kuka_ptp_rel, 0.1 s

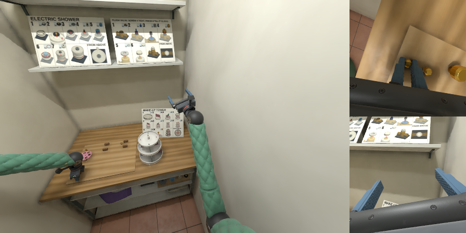R joints 21 -5 -18 117 18 -35 154, 816 47 1395, 85 48 24, 42 -87 26, 110. L joints 74 77 -123 91 -112 55 147, 513 757 845, -14 28 -95, 89 46 0, 14. Torso joints 941. Base. Camera 149 16 1715, 80 6 -59, 8 -100 0

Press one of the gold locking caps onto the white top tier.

L: GRIP(0.2)
